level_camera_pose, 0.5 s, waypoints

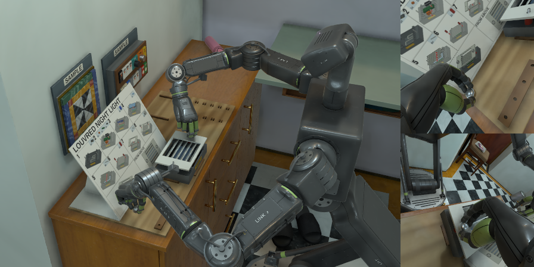R -22 1084 1431, 0 100 -1, 38 0 -92, 15, tips 15 31 124, 24 62 125, 6 60 125, -10 43 56, -22 42 51. L -183 1110 1076, 0 100 0, 65 0 -76, 15, tips 15 -32 124, 24 -63 125, 6 -61 125, -10 -40 57, -21 -40 52. Base. Camera 1181, 1 61 80, 100 -2 0
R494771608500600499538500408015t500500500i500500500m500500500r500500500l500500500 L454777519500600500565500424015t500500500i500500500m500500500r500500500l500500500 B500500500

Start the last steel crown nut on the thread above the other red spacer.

R494771608500600499539499408001t500519494i499490497m500493497r500499500 L456772529500600500576500435001t501487496i499506498m501506498r499498498l500500499 B501500500
